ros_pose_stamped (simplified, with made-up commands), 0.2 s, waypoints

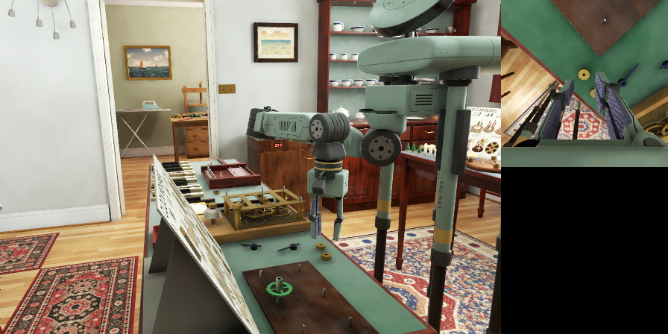R 492 194 76, 0 -1 -100, 74 -67 0, 37. Base. Camera 865 943 415, -24 -95 -22, -97 25 -2
pose: {position: {x: 0.4920, y: 0.1936, z: 0.0761}, orientation: {x: 0.914, y: 0.406, z: -0.002, w: 0.002}}
gripper: {position: 0.0368}
base: {forward: 0.0000, left: 0.0000, turn_left: 0.000}

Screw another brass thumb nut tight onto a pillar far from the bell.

pose: {position: {x: 0.4917, y: 0.1941, z: 0.0615}, orientation: {x: 0.913, y: 0.407, z: -0.001, w: -0.001}}
base: {forward: 0.0001, left: 0.0000, turn_left: 0.000}
